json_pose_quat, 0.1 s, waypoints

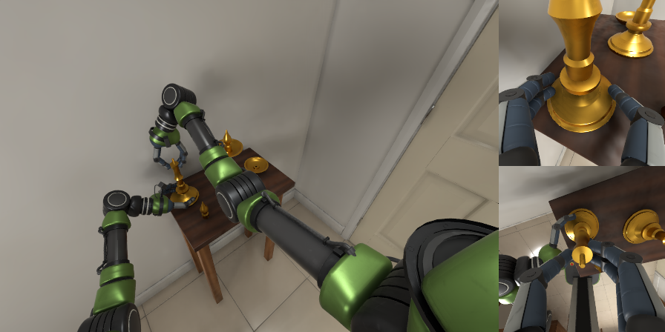R 726 23 988, 0 0 -100, 11 -99 0, 22, tips 0 -21 147, 12 18 148, -12 18 148. L 720 28 830, 59 -66 -46, -78 -62 -11, 79, tips 0 49 146, 12 -47 147, -12 -48 147. Base. Camera 112 -29 1478, 69 -26 -67, -36 -93 0
{"right": {"position": [0.726, 0.023, 0.988], "rotation": [0.002, 0.999, 0.053, 0.000], "gripper": 0.022, "thumb": [0.000, -0.021, 0.147], "index": [0.012, 0.018, 0.148], "middle": [-0.012, 0.018, 0.148]}, "left": {"position": [0.720, 0.028, 0.830], "rotation": [0.181, 0.757, -0.397, 0.486], "gripper": 0.079, "thumb": [0.000, 0.049, 0.146], "index": [0.012, -0.047, 0.147], "middle": [-0.012, -0.048, 0.147]}, "base": [0.000, 0.000, 0.000]}

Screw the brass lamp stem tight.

{"right": {"position": [0.727, 0.024, 0.987], "rotation": [0.002, 0.966, -0.258, -0.002], "gripper": 0.006, "thumb": [0.000, -0.011, 0.142], "index": [0.012, 0.011, 0.144], "middle": [-0.012, 0.011, 0.144]}, "left": {"position": [0.719, 0.027, 0.826], "rotation": [0.178, 0.760, -0.395, 0.484], "gripper": 0.075, "thumb": [0.000, 0.047, 0.145], "middle": [-0.012, -0.044, 0.147]}}
